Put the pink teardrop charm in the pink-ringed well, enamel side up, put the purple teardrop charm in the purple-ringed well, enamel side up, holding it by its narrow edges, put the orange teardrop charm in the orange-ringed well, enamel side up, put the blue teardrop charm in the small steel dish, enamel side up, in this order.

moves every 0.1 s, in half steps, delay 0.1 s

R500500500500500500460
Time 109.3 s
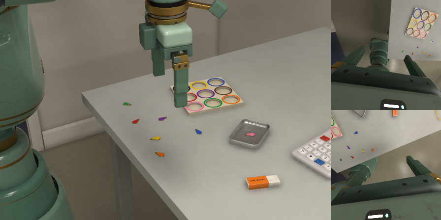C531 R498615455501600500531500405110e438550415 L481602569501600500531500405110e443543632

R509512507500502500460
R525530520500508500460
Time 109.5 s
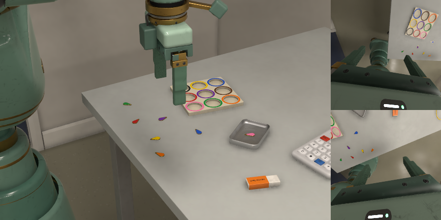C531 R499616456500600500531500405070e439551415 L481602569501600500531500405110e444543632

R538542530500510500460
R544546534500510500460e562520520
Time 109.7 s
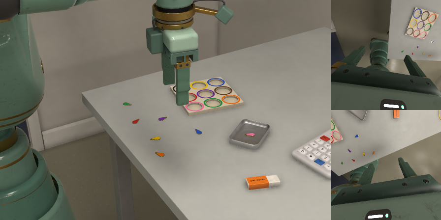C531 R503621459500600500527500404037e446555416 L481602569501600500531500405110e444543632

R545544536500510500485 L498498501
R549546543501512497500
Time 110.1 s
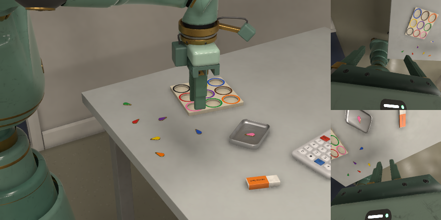C531 R514632468499600499517499401022e461550427 L480602569501600500531500405110e443543632

R573562559501518497500
R571562560503518497500
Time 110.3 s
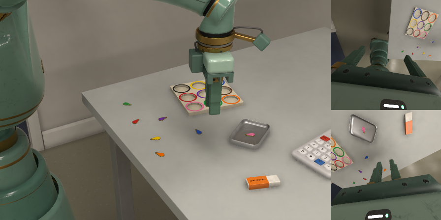C531 R522639474499600499510499401022e472549437 L481602569501600500531500405110e443543632

R569560560503518497500
R565556556501516497500
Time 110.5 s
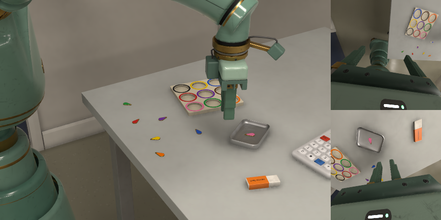C531 R530646480499600499503499400022e480552446 L481602569501600500531500405110e443543632

R561552551501512497500
R549542541503510497500
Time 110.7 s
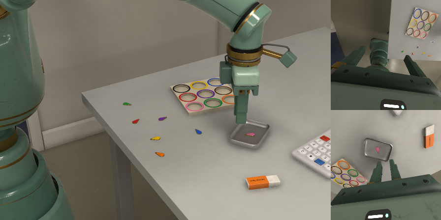C531 R537652486499600499498499400022e486557455 L481602569501600500531500405110e443543632

R533530530501508497500
R519514516501504497500
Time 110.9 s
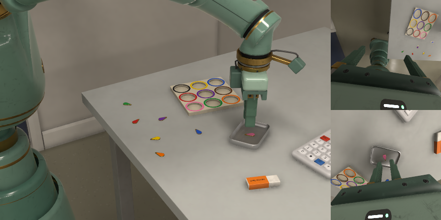C531 R540656489499600499495499400022e489560460 L481602569501600500531500405110e443543632

R507504506
hold
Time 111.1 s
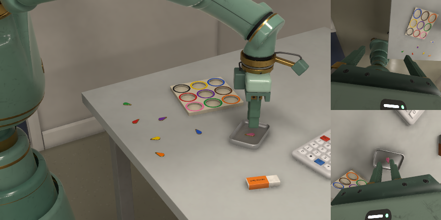C531 R541656490500600500494500400022e489561460 L481602569501600500531500405110e443543632

hold
hold
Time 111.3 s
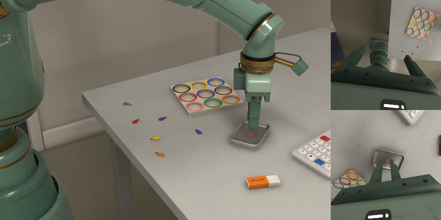C531 R541656490500600500494500400022e489561460 L481602569501600500531500405110e443543632

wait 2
R500498500
R500496500
hold
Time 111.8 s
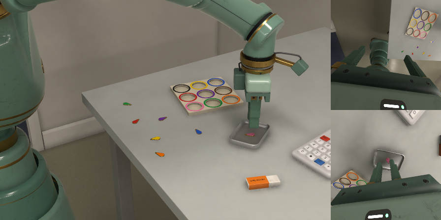C531 R542656490500600500494500400022e489561460 L481602569501600500531500405110e443543632

hold
R497502499
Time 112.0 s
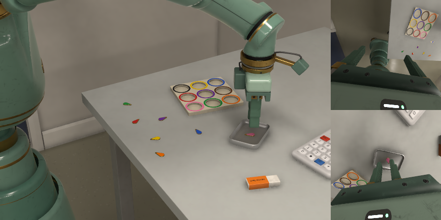C531 R542656490500600500494500400022e489561460 L481602569501600500531500405110e443543632

R496510495500502500500
R494516491
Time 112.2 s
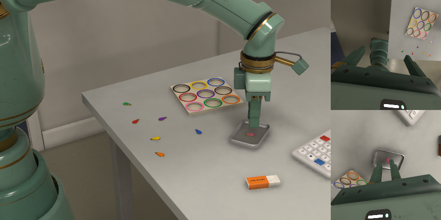C531 R541657489500600500494500400022e489561460 L481602569501600500531500405110e443543632

R495518493
R496520495
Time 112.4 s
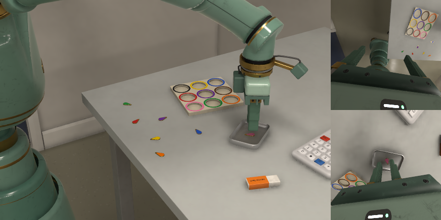C531 R541659488500600500493500400022e489562460 L481602569501600500531500405110e443543632

R497518499
R498514501500500500497
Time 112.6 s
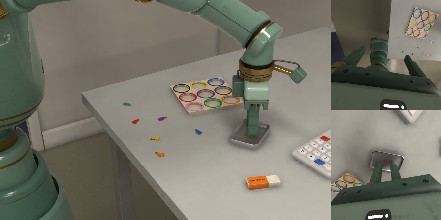C531 R540661488500600500493500400022e489564460 L481602569501600500531500405110e443543632

R500512500
R500510500500502500497e504502511
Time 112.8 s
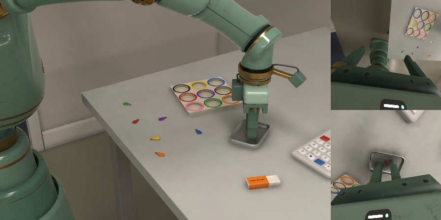C531 R540663488500600500494500400020e490565460 L481602569501600500531500405110e443543632

R500506500
R499506498500500500497
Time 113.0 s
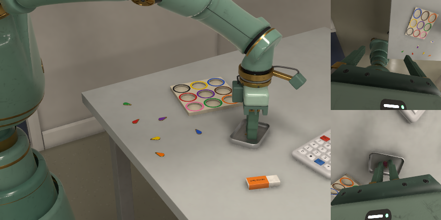C531 R541663488500600500493500400016e490564461 L480602569501600500531500405110e443543632

hold
R497506499500500500497
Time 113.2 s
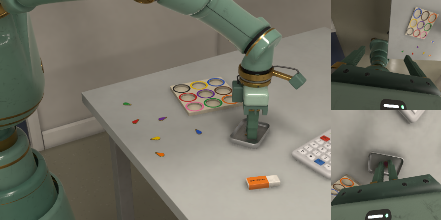C531 R541663488500600500493500400013e490564461 L480602569501600500531500405110e443543632

hold
R497506499501500502497
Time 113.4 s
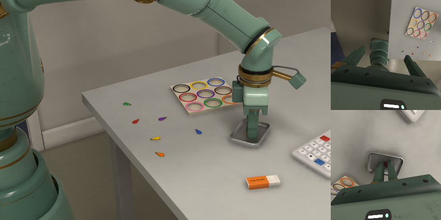C531 R541663488501600500493500400012e490564461 L480602569501600500531500405110e443543632

hold
hold
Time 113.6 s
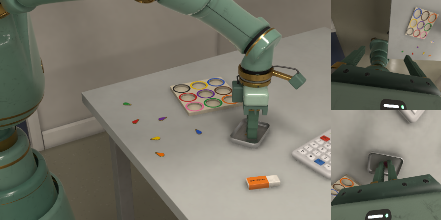C531 R541663488500600500493500400011e490564461 L480602569501600500531500405110e443543632

R498488501
R494470502
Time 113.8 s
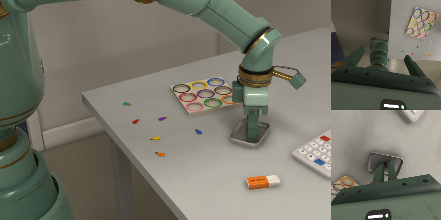C531 R541663488500600500493500400011e490563461 L480602569501600500531500405110e443543632

R478458522
R457460543e493470492
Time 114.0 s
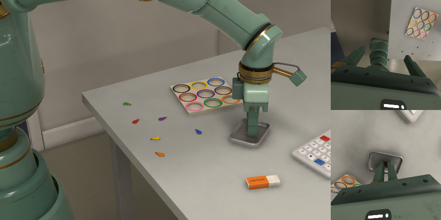C531 R540659489500600500493500400011e489559460 L481602569501600500531500405110e443543632

R444472559498500501500e493470503
R439486568e499478513
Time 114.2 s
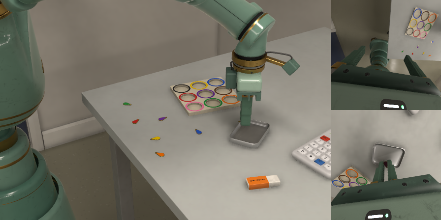C531 R534655495500600500493500400011e488556460 L480602569501600500531500405110e443543632

R434498572e503488518
R434504572e507502517
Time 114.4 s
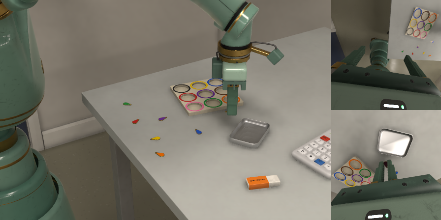C531 R528654503500600500493500400011e488554462 L481602569501600500531500405110e443543632

R438514566e510508526
R448520558e511510528
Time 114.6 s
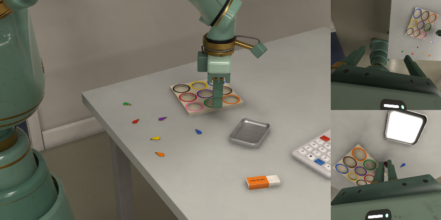C531 R521655511500600500493500400011e489555465 L481602569501600500531500405110e443543632

R463522541e511520517
R477518524e506518510
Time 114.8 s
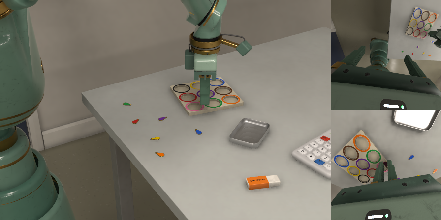C531 R515657517500600500493500400011e490557467 L481602569501600500531500405110e443543632

R487510512e504512505
R495502504500500500500
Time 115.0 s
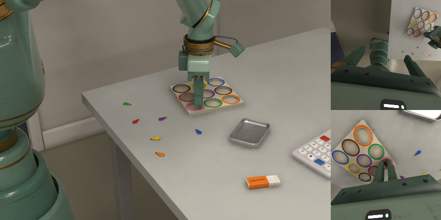C531 R513659519500600500493500400011e491558468 L481602569501600500531500405110e443543632

hold
hold
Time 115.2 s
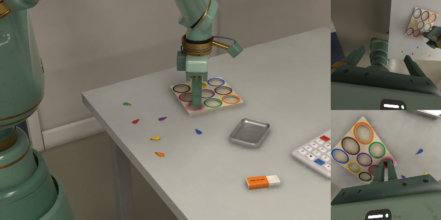C531 R513659519500600500493500400011e491558468 L480602569501600500531500405110e443543632

hold
hold
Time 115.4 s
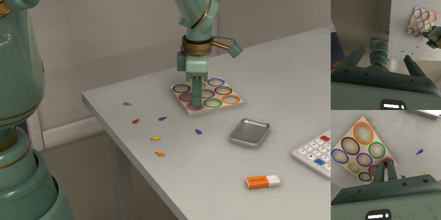C531 R513660519499600500493500400011e491558468 L481602569501600500531500405110e443543632

R499504496
R498510494501500497500
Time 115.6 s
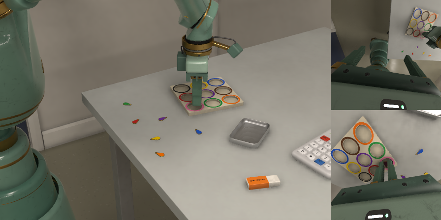C531 R513660519500600500493500400011e491558468 L481602569501600500531500405110e443543632

R496508495
R497502497500500500507
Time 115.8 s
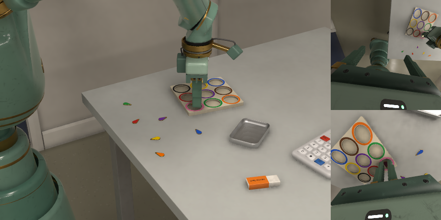C531 R513661518500600500493500400011e491559468 L481602569501600500531500405110e443543632

R500500500
hold
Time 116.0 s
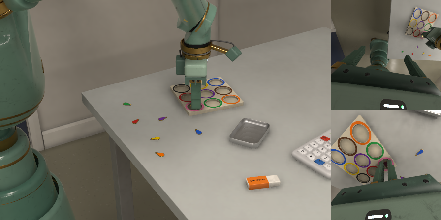C531 R513661518500600500493500400018e491559468 L481602569501600500531500405110e443543632

hold
hold
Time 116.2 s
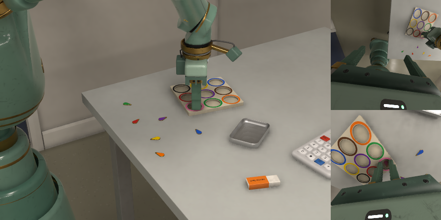C531 R513661518500600500493500400018e491559468 L481602569501600500531500405110e443543632

hold
R500484500
